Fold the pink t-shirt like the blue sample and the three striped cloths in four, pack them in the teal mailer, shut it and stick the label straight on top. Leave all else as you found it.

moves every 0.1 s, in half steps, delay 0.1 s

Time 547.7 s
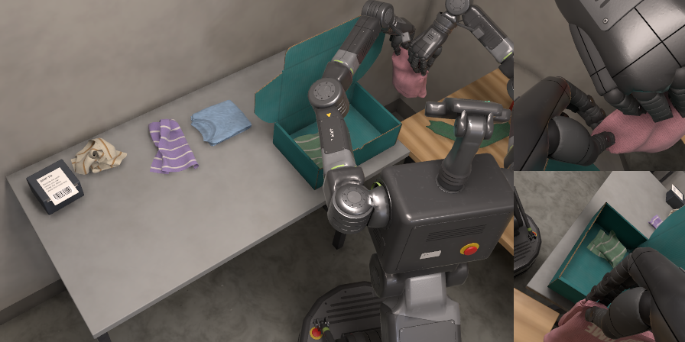C553 R634824590508599506419510443002t515534625i522551626m503552628r487549622l472549609e696798550 L619824611509599505419510443002t519462624i521444626m509446626r488453622l473451609e556799532

R485566500 L485566500
R479564489503500497500 L479566489503500497500
R472558480505500493500 L470558479507500494500
R459550468509500489500 L458550470510500487500
R449544460513500484500 L449544462512500481500
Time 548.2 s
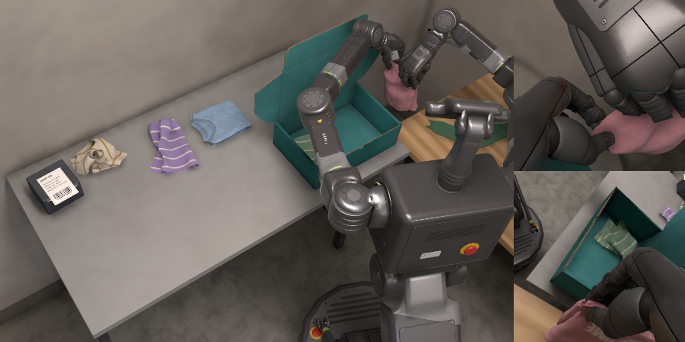C553 R629840588513599509419516443002t515534625i522551626m503552628r487549622l472549609e696805551 L613840609512599509419516443002t519462624i521443626m509446626r488453622l473451609e543809529

R446538458515500478500 L444538458515500478500
R448534459518500477500e464492509 L444534458516500476500
R448530459519500475500e458486509 L448530459517500474500
R448528459519500475500 L448530459517500474500
R446526458518500477500 L446526458519500475500
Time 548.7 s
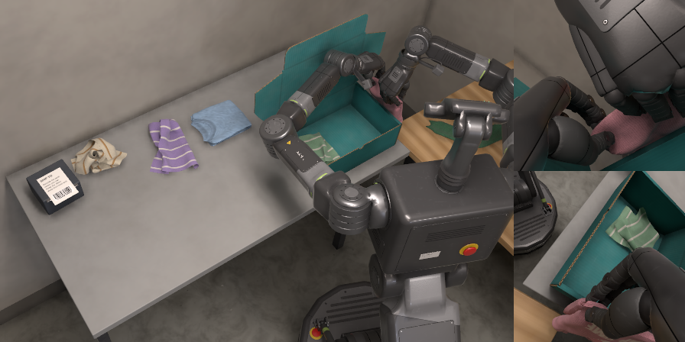C553 R616849579532592522425539447002t515534625i522550626m504551627r487549622l472549609e686804553 L601848600532592523425539447002t519461624i521443626m509446626r488453622l473451609e521826517

R444526458517500479500 L444526458516500476500
R445528456514500482500 L444528458515500480500
R445528456513500484500 L444530458511500483500
R448528459509500489500 L448530459509500489500
R451526461506500491500 L450528463506500491500
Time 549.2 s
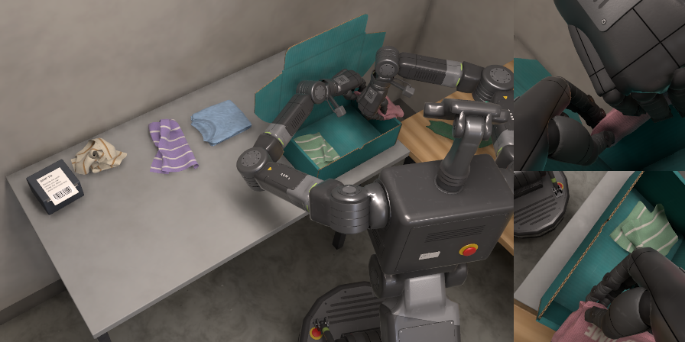C553 R603855569546583533433556452002t515533625i522550626m504551627r487548622l472549609e671803554 L587855591545583533433556452002t519461624i521443626m509446626r488453622l473451609e508840500

R461522469504500495500 L461522469502500494500
R469520475503500497500e463502496 L469518475502502496500t503458474
R482514482 L482512482
R488506487 L489508489
L496504494500500500500
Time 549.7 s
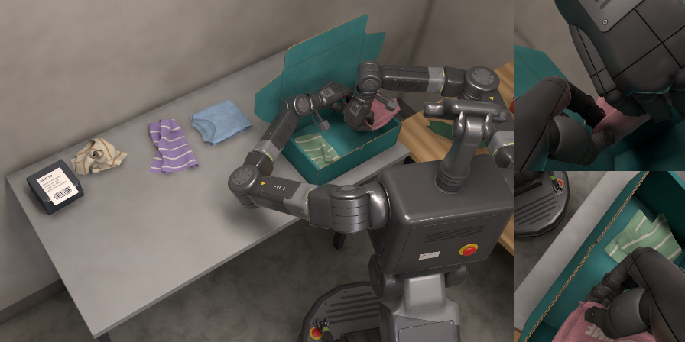C553 R595860564548581534434559453002t515533625i522550626m504551627r487548622l472549609e663804553 L580860585548581534434559454002t519461624i521443626m509446627r488453622l473451609e505844492

hold
R503498499
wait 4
R504498500 L504498500
R506498500 L506496500
hold
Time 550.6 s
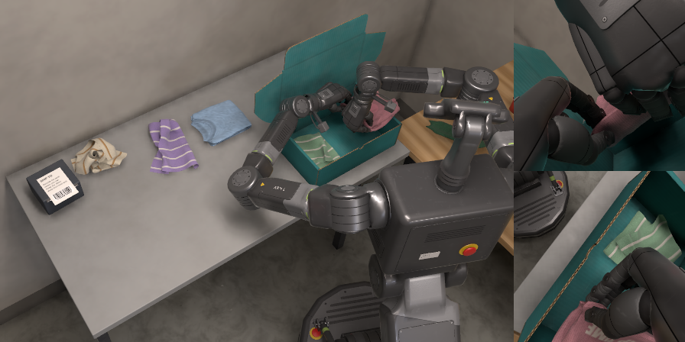C553 R595860564548581534434559453002t515533625i522550626m504551627r487548622l472549609e663805553 L580860586548581534434559453002t519461624i521443626m509446627r488453622l473451609e505844492

hold
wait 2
R502500496 L501502498
R502506496 L501506498499500502500
R501514498499500502500 L501514498
R501520498498500504500 L501520498497500503500
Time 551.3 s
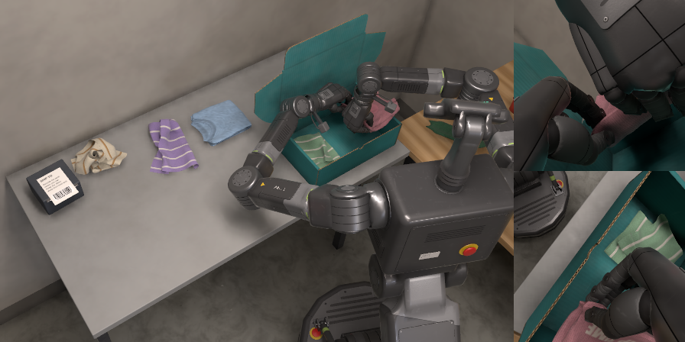C553 R595862564548581534434558453002t515533625i522550626m504551627r487548622l472549609e663805553 L580861586548581534434558453002t519461624i521443626m509446627r488453622l473451609e505845492

R499528497495500507500 L499530497495500507500
R498536495494500509500 L498534495494500509500
R496538494494500510500 L494538493494500510500e497494501
R492538493491500511500 L492538493491500511500
R489538491490500513500 L489538491490498513500
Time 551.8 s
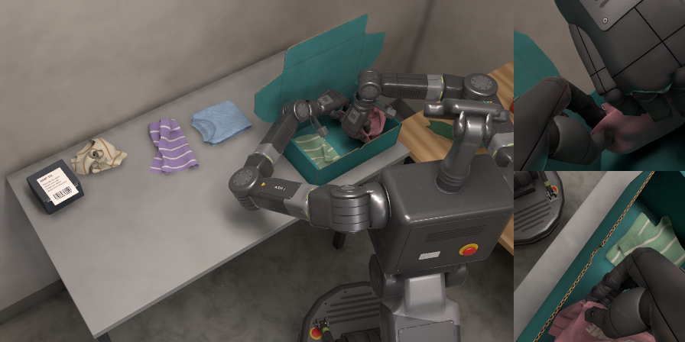C553 R593871563541587529430550449002t515533625i522550626m504551627r487548622l472549609e665812553 L578871584541587529429550450002t519461624i521443626m509446627r488453622l473451609e505844492

R487538490489502515500 L485536489489498515500
R484532487489502517500 L480530485489500517500
R479526483489500517500 L476526484489500517500
R476522479489500517500 L475522481489500517500
R474518479489500517500 L476518479489500517500
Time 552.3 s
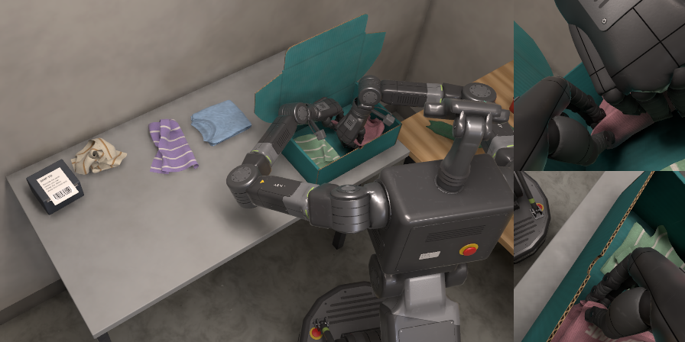C553 R588879560530593521424537446002t515534625i522550626m504551627r487548622l472549609e666820552 L573879581530593521424537446002t519461624i521443626m509446626r488453622l473451609e503841491

R477512482489500515500 L477510482489500515500
R481506484490500513500 L481506484490500513500
R487502488494500510500 L487502488492500510500
R493502491497500507500 L492500493495500507500
R498500495498500504500 L498500495
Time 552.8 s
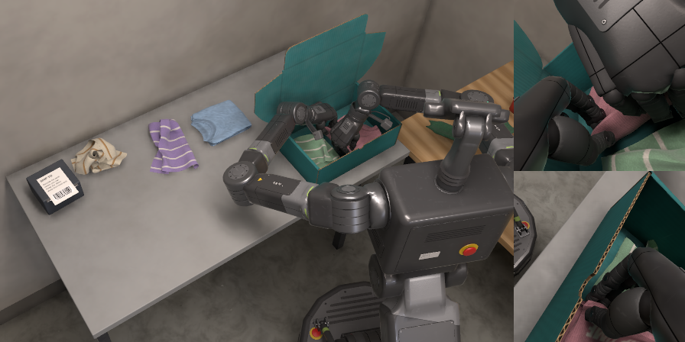C553 R583881556521597515421525444002t515534625i522551626m504551627r487548622l472549609e666825551 L568881578521597515421525444002t519461624i521443626m509446626r488453622l473451609e501838491

L501498498499500502500
hold
hold
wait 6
R503496499499500502500t506545475i496474486m502485490r501500500l500501500 L501498498499500502500t502461477i498524488m496514492r500498500l499499500
R503496499498500504500t503527489i498490495m501498496r500509501l498509501 L502498496497500503500t499479491i499511495m496503497r499491500l498491501
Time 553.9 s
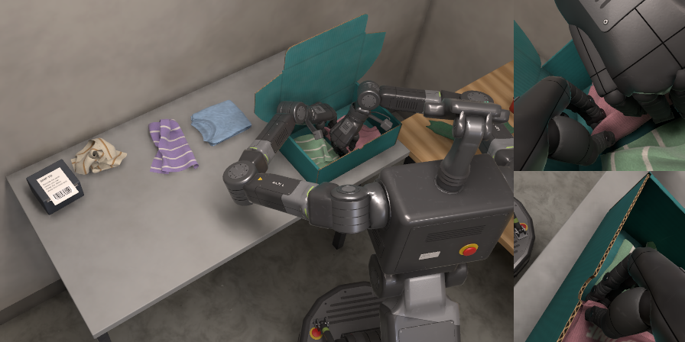C553 R583881556520597514421524444002t515534625i522552626m503552627r487549622l472550609e666825551 L567881577520597514421524444002t519461624i521443626m504446626r488451622l472450609e501838491

R501496498495500507500t501500498i499511499m501513498r499521502l498519501e508500501 L502496496495500507500t497506500i500493499m498488499r499481501l499480501
R502496496494500509500t500487500i499518499m501517498r500520499l500522500 L501494498494500509500t496517501i500486499m501486499r500480501l501479500
R501496498494500510500t500484500i499519498m501516498r501514499l502514499 L501494498494500510500t496520501i500486500m500483500r501488499
R501496498493500512500t500486501l501507499 L501494498491500511500m500490500r501492499l501493499
R501496498491500511500t500495500i500504500m500503500l501503499 L502494496491500511500t499504500i500498500m500496500r500496499
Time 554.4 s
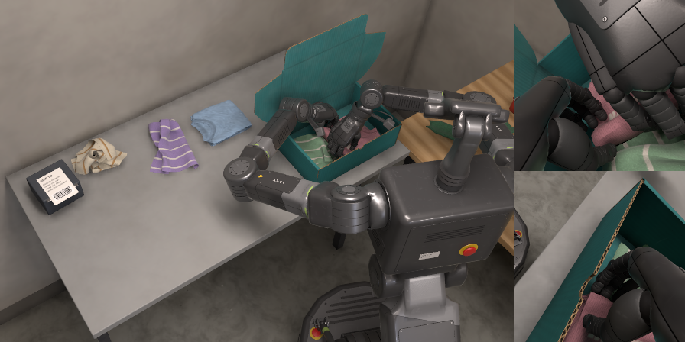C553 R582881555512599509419515443037t515521624i521574624m505573625r488572622l472573609e669827551 L567881577512599508419515443037t515480624i521427625m504427625r488429622l472427609e501836494

R502496496492500510500t500500501i500499501 L501494498494500510500
R501496498494500509500t500501500 L501496498495500507500
R501498498t500501500 L502498496496500505500t501499500
hold
hold
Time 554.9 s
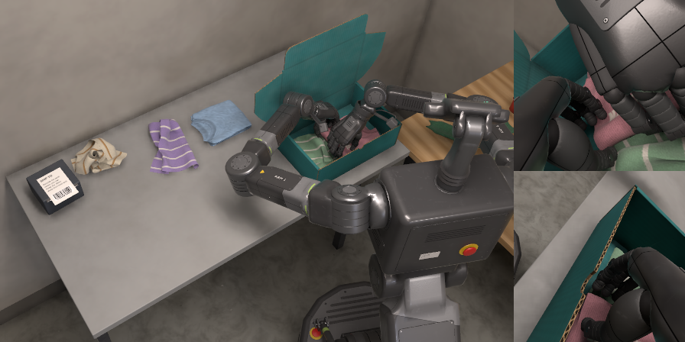C553 R582881555507600506419509442035t515522624i521572625m504572625r488572622l473574609e671829550 L566881577507600505419509442035t515478624i521428625m504428625r487428621l472426609e502834496

hold
R501492498499500502500t500497500i500503500m500503500r500504500l500503500 L503490499t500503500i500497500m500497500r500496500l500496500
R501484498 L503482499499500502500
R503470497497500503500 L503470499498500504500t500503500
R503456497496500505500l500501500 L501458498498500506500e497472512
R504440500496502505500 L500442496496500505500
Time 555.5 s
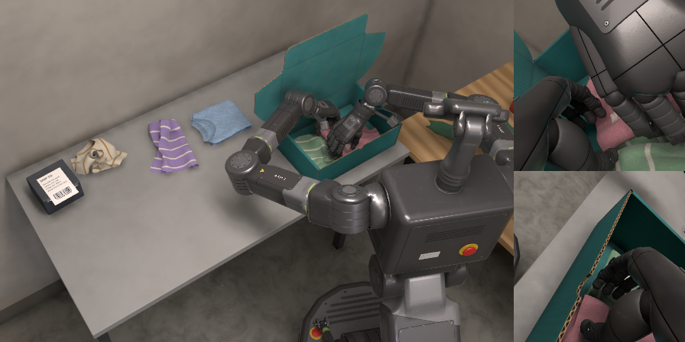C553 R582877555506600504419507442041t515519624i521575625m504575625r488576622l473577609e671827551 L566877577506600504419507442041t515481624i521425625m504425625r487424621l472422609e502831497

R506430500498504506500 L495428491496498505500
R512424503498508506500 L492424484496496505500
R514428502496512505500e523468507 L488426478498494506500
R516436502497516503500 L486436475498494504500
R519448501499518502500 L485446472497492501500
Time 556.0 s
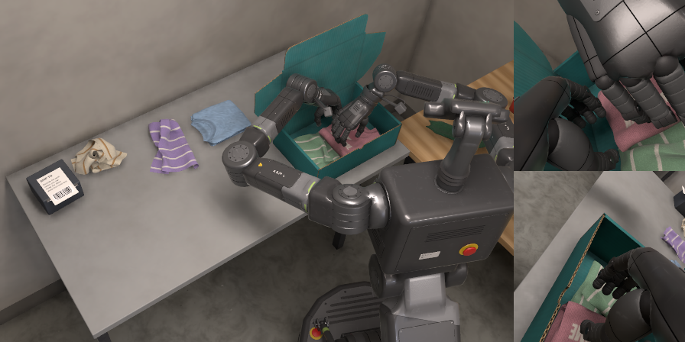C553 R584859556502600501414502449041t515519624i521575625m504575625r488576622l473577609e676820552 L563859573501600502421502439041t515481624i521425625m504425625r487424621l472422609e498823496

R522456500499522502500 L488456471497488501500
R524458499499526502500 L487460469499486502500
R525462497499530502500 L488462465499484502500
R528466496499534502500 L490466461499484502500
R530474495499538502500 L489472459497482501500
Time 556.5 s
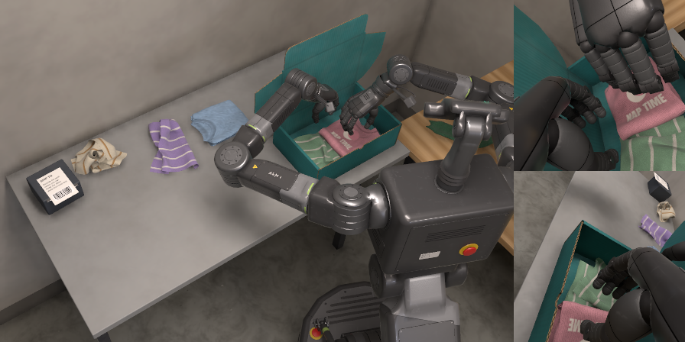C553 R588850555501600500406501466041t515519624i521575625m504575625r488576622l473577609e686816552 L560851566501600501427501431041t515481624i521425625m504425625r487424621l472422609e493818490

R530478495499538502500 L491478459498480499500
R528486494500536500500e539478494 L491484464500480500500
R523490496500530500500 L493490469500484500500
R517494496500522500500 L496494479499490502500
R510496497500514500500 L499496487500494500500
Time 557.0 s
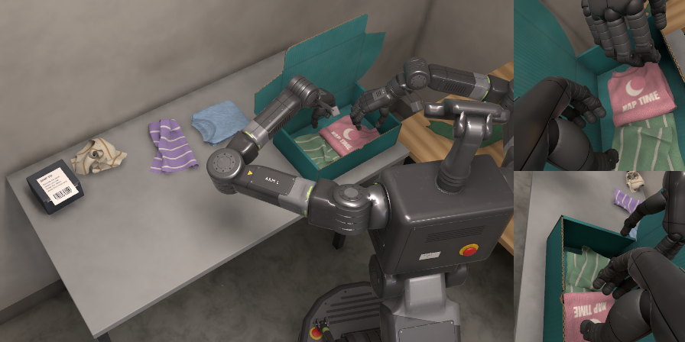C553 R595847555500600500400500497041t515519624i521575625m504575625r488576622l473577609e695812551 L557847557500600500439500421041t515481624i521425625m504425625r487424621l472422609e490816483

R507498499 L501498492500496500500
hold
hold
hold
B500502501
B499508505
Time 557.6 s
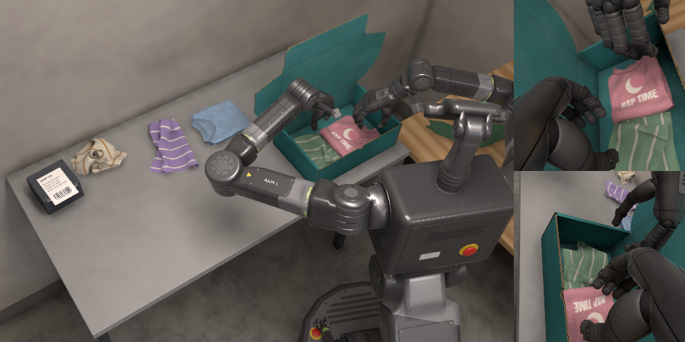C553 R595847555500600500400500499041t515519624i521575625m504575625r488576622l473577609e695812550 L557847556500600500441500420041t515481624i521425625m504425625r487424621l472422609e489816482

B498516510
B498526516
B497535521
B496541526
B495547530
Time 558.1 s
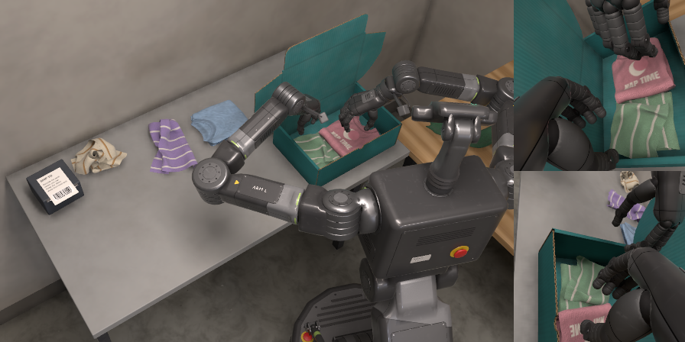C553 R578847549500600500400500494041t515519624i521575625m504575625r488576622l473577609e675812551 L540847549500600500445500417041t515481624i521425625m504425625r487424621l472422609e473816469

B494554533
B494558535
B493561538
B493563540
B493563540
